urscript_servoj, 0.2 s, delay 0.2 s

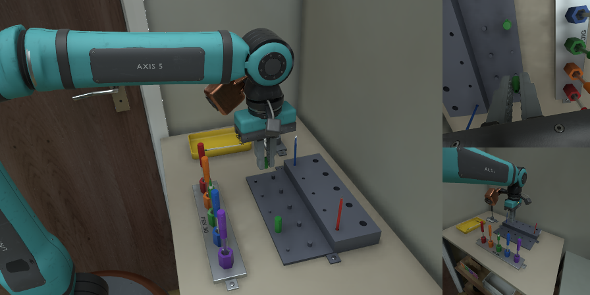R joints 0 -11 109 0 82 -95, 543 0 157, 0 0 -100, -100 -9 0, 11. Camera 363 -569 597, 13 82 -56, 97 -21 -8
servoj([0.0022, -0.1932, 1.9018, 0.0045, 1.4308, -1.6598])
rq_move(230)

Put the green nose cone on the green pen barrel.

servoj([0.0027, -0.2552, 1.8954, 0.0054, 1.5005, -2.0190])
rq_move(235)
